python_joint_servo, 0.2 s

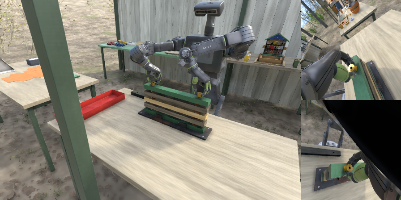R joints 89 21 -80 51 119 -112 -107, 511 -140 1018, -2 0 -100, -83 55 2, 19, tips 15 29 124, 24 64 125, 7 63 125, -10 43 56, -22 42 51. L joints 113 14 -119 81 101 -105 155, 506 158 1021, 1 0 -100, 13 -99 0, 19, tips 16 -30 124, 24 -64 125, 5 -65 125, -10 -43 56, -22 -42 51. Torso joints 427. Base. Camera 1325 435 1399, -72 -53 -45, -59 81 0
right.servo_j([1.546, 0.358, -1.390, 0.886, 2.069, -1.957, -1.872])
right.gripper.move(0.019)
right.move_thumb(0.015, 0.029, 0.124)
right.move_index(0.024, 0.064, 0.125)
right.move_middle(0.007, 0.063, 0.125)
right.move_ring(-0.010, 0.043, 0.056)
right.move_little(-0.022, 0.042, 0.051)
left.servo_j([1.976, 0.246, -2.084, 1.419, 1.761, -1.840, 2.702])
left.gripper.move(0.019)
left.move_thumb(0.016, -0.030, 0.124)
left.move_index(0.024, -0.064, 0.125)
left.move_middle(0.005, -0.065, 0.125)
left.move_ring(-0.010, -0.043, 0.056)
left.move_little(-0.022, -0.042, 0.051)
torso.move(0.427)
base.move(0.000, 0.000, 0.000)

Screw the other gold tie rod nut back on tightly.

right.servo_j([1.546, 0.359, -1.390, 0.886, 2.068, -1.958, -1.872])
right.gripper.move(0.004)
right.move_thumb(0.017, 0.045, 0.120)
right.move_index(0.022, 0.054, 0.122)
right.move_middle(0.006, 0.054, 0.121)
right.move_ring(-0.010, 0.042, 0.056)
left.servo_j([1.969, 0.238, -2.084, 1.411, 1.761, -1.838, 2.700])
left.gripper.move(0.004)
left.move_thumb(0.016, -0.049, 0.118)
left.move_index(0.022, -0.055, 0.122)
left.move_middle(0.005, -0.055, 0.121)
left.move_ring(-0.011, -0.043, 0.056)
